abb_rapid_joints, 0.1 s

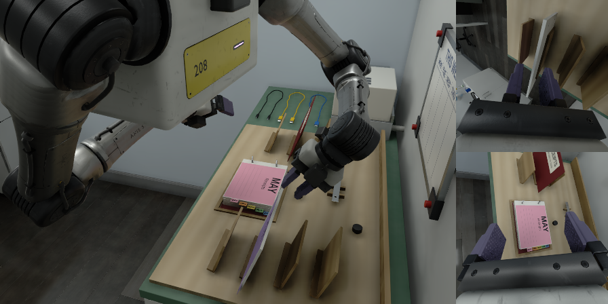R joints -34 -3 -89 105 -39 -47 150, -92 275 285, 20 81 -55, 88 10 47, 94. L joints 31 45 -78 127 76 -90 -4, 178 148 224, -59 -11 -80, 79 11 -60, 28. Torso joints 616. Base. Camera 364 -507 721, -40 75 -52, 89 46 -2
T_ROB_R: MoveAbsJ [-34.4,-2.8,-89.1,104.8,-39.3,-47.5,149.9], vmax, fine, tool0;
T_ROB_R: g_MoveTo 94.0;
T_ROB_L: MoveAbsJ [31.1,45.4,-77.6,127.3,76.5,-90.3,-4.3], vmax, fine, tool0;
T_ROB_L: g_MoveTo 27.6;
Set_torso [615.8];
Set_base [0.0,0.0,0.0];

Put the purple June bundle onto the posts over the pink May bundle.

T_ROB_R: MoveAbsJ [-34.4,-2.8,-89.1,104.8,-39.2,-47.5,149.9], vmax, fine, tool0;
T_ROB_L: MoveAbsJ [31.5,37.0,-80.6,128.0,66.1,-92.4,4.7], vmax, fine, tool0;
Set_base [0.1,-0.2,0.0];
